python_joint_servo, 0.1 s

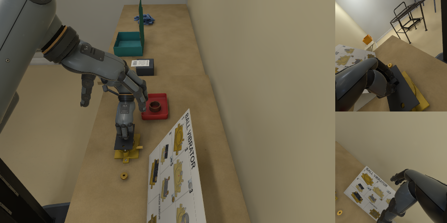R joints 75 73 -30 112 -101 101 -129, 483 -148 474, 0 0 -100, 100 0 0, 96, tips 17 -13 122, 29 106 123, 6 107 125, -18 107 121. L joints 37 62 -52 117 93 -59 -48, 452 107 91, 0 -1 -100, 13 99 -1, 8, tips 17 -37 123, 25 -61 125, 6 -61 125, -13 -42 57. Torso joints 753. Base. Camera 552 -531 778, 9 73 -68, 99 -13 -1
right.servo_j([1.304, 1.280, -0.531, 1.959, -1.758, 1.758, -2.252])
right.gripper.move(0.096)
right.move_thumb(0.017, -0.013, 0.122)
right.move_index(0.029, 0.106, 0.123)
right.move_middle(0.006, 0.107, 0.125)
right.move_ring(-0.018, 0.107, 0.121)
left.servo_j([0.645, 1.077, -0.914, 2.038, 1.623, -1.034, -0.845])
left.gripper.move(0.008)
left.move_thumb(0.017, -0.037, 0.123)
left.move_index(0.025, -0.061, 0.125)
left.move_middle(0.006, -0.061, 0.125)
left.move_ring(-0.013, -0.042, 0.057)
torso.move(0.753)
base.move(0.000, 0.000, 0.000)

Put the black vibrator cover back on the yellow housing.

left.servo_j([0.645, 1.070, -0.916, 2.021, 1.624, -1.035, -0.858])
left.gripper.move(0.000)
left.move_thumb(0.021, -0.064, 0.112)
left.move_index(0.024, -0.048, 0.120)
left.move_middle(0.006, -0.047, 0.118)
